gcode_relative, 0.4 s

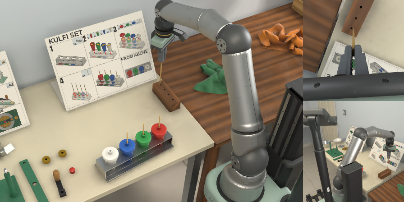R 47 -541 196, 0 -1 -100, 87 50 0, 4. Base. Camera 759 550 1299, -37 -59 -72, -87 49 4

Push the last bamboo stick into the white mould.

G91 G1 X71.0 Y51.2 Z26.7 A0.2 B-0.1 C0.0 S0.0
